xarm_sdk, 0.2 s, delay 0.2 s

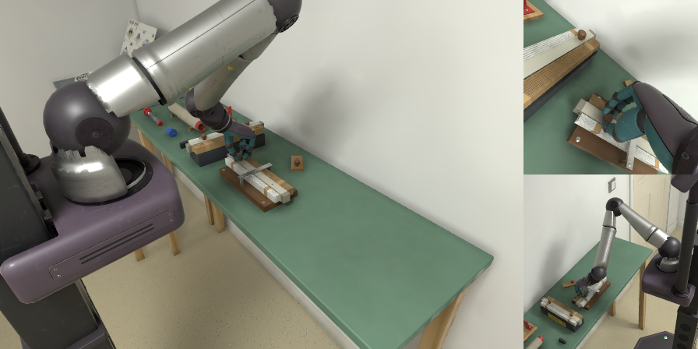R 468 222 65, -1 1 -100, 100 -3 -1, 8, tips 14 33 124, 24 56 125, 5 57 125, -10 43 56, -22 42 51. Base. Camera -29 -531 594, 50 66 -56, 77 -63 -5
arm.set_servo_cartesian([467.9, 222.2, 64.7, -179.6, -0.7, 88.2])
arm.set_gripper_position(73)
arm.move_thumb(14.4, 33.1, 123.9)
arm.move_index(24.3, 56.1, 125.0)
arm.move_middle(5.2, 56.7, 124.9)
arm.move_ring(-10.3, 43.2, 55.8)
arm.move_little(-21.8, 41.7, 51.1)
base.move(0.0, 0.0, 0.0)

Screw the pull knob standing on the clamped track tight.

arm.set_servo_cartesian([467.1, 221.9, 65.8, -180.3, 0.0, 30.1])
arm.set_gripper_position(0)
arm.move_thumb(17.5, 57.6, 114.1)
arm.move_index(21.4, 44.5, 120.2)
arm.move_middle(5.1, 45.5, 119.2)
arm.move_ring(-10.4, 43.5, 55.5)
arm.move_little(-21.2, 41.1, 52.0)
